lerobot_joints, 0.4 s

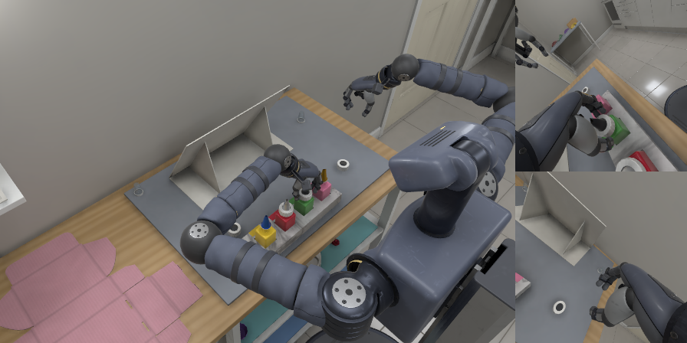R joints 128 80 -111 117 83 -70 34, 490 -350 1113, 0 0 -100, 100 10 0, 40, tips 14 19 124, 24 74 125, 6 74 125, -10 40 66, -21 39 59. L joints 87 23 -89 103 100 -56 -21, 427 -64 987, 0 0 -100, 13 99 0, 47, tips 15 -16 125, 24 -77 126, 6 -77 126, -10 -42 59, -21 -40 54. Torso joints 699. Base. Camera -85 600 1985, 50 -45 -74, -67 -74 1
{"right_j1.pos": 128.2, "right_j2.pos": 79.7, "right_j3.pos": -111.4, "right_j4.pos": 117.4, "right_j5.pos": 83.5, "right_j6.pos": -69.8, "right_j7.pos": 33.7, "right_grip.pos": 41, "right_thumb_x.pos": 14.5, "right_thumb_y.pos": 19.4, "right_thumb_z.pos": 124.5, "right_index_x.pos": 23.7, "right_index_y.pos": 74.0, "right_index_z.pos": 125.4, "right_middle_x.pos": 6.1, "right_middle_y.pos": 74.2, "right_middle_z.pos": 125.0, "right_ring_x.pos": -10.0, "right_ring_y.pos": 40.1, "right_ring_z.pos": 66.3, "right_little_x.pos": -21.1, "right_little_y.pos": 38.9, "right_little_z.pos": 59.5, "left_j1.pos": 86.7, "left_j2.pos": 23.4, "left_j3.pos": -89.1, "left_j4.pos": 103.2, "left_j5.pos": 99.7, "left_j6.pos": -55.5, "left_j7.pos": -21.4, "left_grip.pos": 48, "left_thumb_x.pos": 14.8, "left_thumb_y.pos": -15.7, "left_thumb_z.pos": 124.7, "left_index_x.pos": 24.3, "left_index_y.pos": -77.4, "left_index_z.pos": 125.6, "left_middle_x.pos": 6.3, "left_middle_y.pos": -77.1, "left_middle_z.pos": 125.8, "left_ring_x.pos": -9.9, "left_ring_y.pos": -41.6, "left_ring_z.pos": 58.9, "left_little_x.pos": -21.4, "left_little_y.pos": -39.9, "left_little_z.pos": 54.1, "t1.pos": 699.2, "forward.pos": 0.0, "left.pos": 0.0, "turn_left.pos": 0.0}

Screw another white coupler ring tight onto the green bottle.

{"right_j1.pos": 129.9, "right_j2.pos": 79.6, "right_j3.pos": -113.1, "right_j4.pos": 117.3, "right_j5.pos": 83.7, "right_j6.pos": -69.6, "right_j7.pos": 33.7, "right_grip.pos": 41, "right_thumb_x.pos": 14.6, "right_thumb_y.pos": 19.4, "right_thumb_z.pos": 124.5, "right_index_x.pos": 23.7, "right_index_y.pos": 74.1, "right_index_z.pos": 125.4, "right_middle_x.pos": 6.1, "right_middle_y.pos": 74.3, "right_middle_z.pos": 124.9, "right_ring_x.pos": -10.0, "right_ring_y.pos": 40.1, "right_ring_z.pos": 66.3, "right_little_x.pos": -20.7, "right_little_y.pos": 38.9, "right_little_z.pos": 59.6, "left_j1.pos": 89.2, "left_j2.pos": 24.7, "left_j3.pos": -92.3, "left_j4.pos": 116.6, "left_j5.pos": 66.2, "left_j6.pos": -57.3, "left_j7.pos": 39.0, "left_grip.pos": 48, "left_thumb_x.pos": 14.7, "left_thumb_y.pos": -16.1, "left_thumb_z.pos": 123.7, "left_index_x.pos": 23.6, "left_index_y.pos": -77.6, "left_index_z.pos": 125.6, "left_middle_x.pos": 6.3, "left_middle_y.pos": -77.3, "left_middle_z.pos": 125.8, "left_ring_x.pos": -9.9, "left_ring_y.pos": -41.0, "left_ring_z.pos": 64.4, "left_little_x.pos": -21.6, "left_little_y.pos": -39.8, "left_little_z.pos": 57.3, "t1.pos": 698.0, "forward.pos": 0.0, "left.pos": 0.0, "turn_left.pos": 0.0}
